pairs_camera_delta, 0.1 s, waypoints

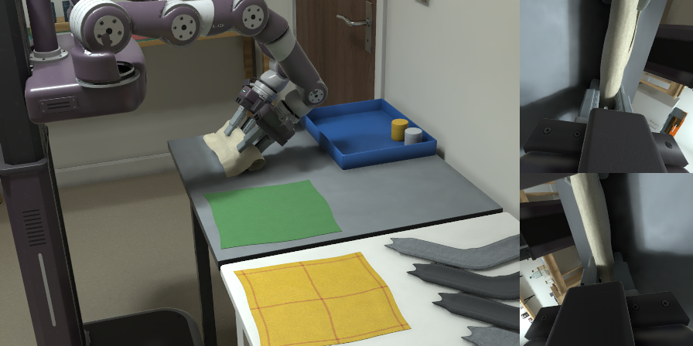R -33 -55 1817, -71 66 24, 68 57 46, 24. L -69 -101 1921, -59 81 5, -73 -51 -45, 24. Base. Camera 766, -5 -90 -43

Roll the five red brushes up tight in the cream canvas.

R: position x=+0 y=+0 z=+0 rotation rx=+0.3 ry=+0.0 rz=-0.6 grip=-4 | L: position x=+0 y=+0 z=+1 rotation rx=-0.3 ry=+0.0 rz=-0.2 grip=-4 | base forward=-1 left=+0 turn_left=+0.0
